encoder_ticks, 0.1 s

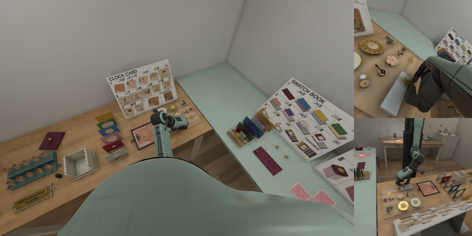R joints 7 6 103 -37 -94 64, 536 -175 26, 1 -4 -100, 19 -98 4, 6, tips 22 37 129, 24 71 131, 8 53 78, -14 50 70. Torso joints 664. Base. Camera 98 -21 832, 53 -17 -83, -30 -96 0
2126,2115,3217,1628,983,2782,6,22,37,129,24,71,131,8,53,78,-14,50,70,664,0,0,2048

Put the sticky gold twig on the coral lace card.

2126,2118,3229,1627,971,2773,0,23,41,127,24,67,129,8,53,79,-14,50,70,664,0,0,2048
